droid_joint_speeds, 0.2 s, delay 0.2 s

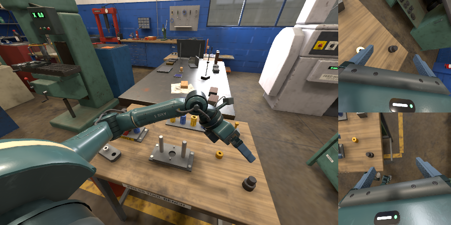R joints 74 72 -47 125 -91 93 28, 417 -280 243, 40 16 -90, 38 -92 0, 110. L joints 61 34 -58 110 -99 66 21, 454 -8 151, 15 -70 -69, -73 -55 40, 110. Torso joints 400. Base. Camera 105 44 485, 71 41 -57, 50 -86 0

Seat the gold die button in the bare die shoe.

[0.00, 0.00, 0.00, 0.00, 0.00, 0.00, 0.00, 0.00, 0.00, -0.25, -0.11, -0.09, -0.72, 0.54, 0.63, 0.00, 0.001, 0.000, 0.000, 0.00]
